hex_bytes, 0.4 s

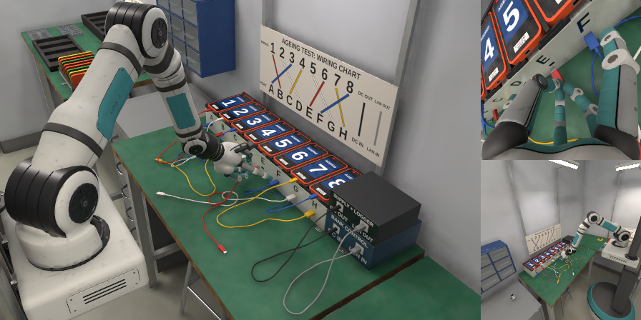R 16 806 1122, 60 69 39, -62 72 -32, 1, tips 0 -6 144, 89 -29 145, 8 6 145, -7 6 145, -89 -29 145. Base. Camera 861, -1 57 82, 100 1 0

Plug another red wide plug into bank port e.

7F97C985480180D835FF6800800800800800800800800800800800800800800800800800800
